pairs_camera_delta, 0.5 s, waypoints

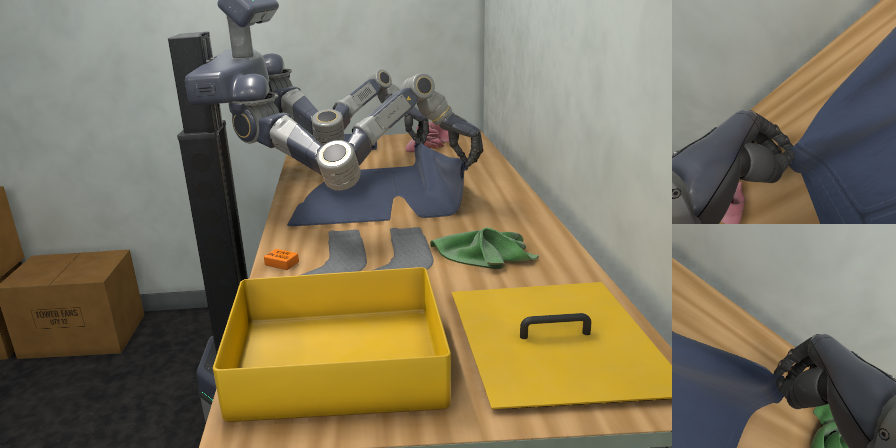R 344 -170 1650, 12 92 38, 99 -11 -6, 0, tips 15 47 121, 23 58 126, 3 55 125, -12 50 122, -28 52 109. L 273 -275 2070, 11 92 38, -99 10 6, 0, tips 20 -49 121, 22 -60 126, 4 -47 121, -12 -49 122, -27 -52 109. Base. Camera 639, -8 -92 -38

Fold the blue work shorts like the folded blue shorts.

R: position x=-45 y=-33 z=-13 rotation rx=-0.1 ry=+1.2 rz=-2.7 thumb thumb_x=+5 thumb_y=+31 thumb_z=-20 index index_x=-3 index_y=-25 index_z=-12 middle middle_x=+2 middle_y=-12 middle_z=-6 ring ring_x=+0 ring_y=+1 ring_z=+0 little little_x=+0 little_y=+0 little_z=+0 | L: position x=-25 y=-16 z=-6 rotation rx=+0.0 ry=+1.1 rz=-2.6 thumb thumb_x=+1 thumb_y=-30 thumb_z=-20 index index_x=-3 index_y=+28 index_z=-13 middle middle_x=+0 middle_y=+1 middle_z=-1 ring ring_x=+0 ring_y=-1 ring_z=+0 little little_x=+0 little_y=+0 little_z=+0 | base forward=+0 left=+0 turn_left=+0.0
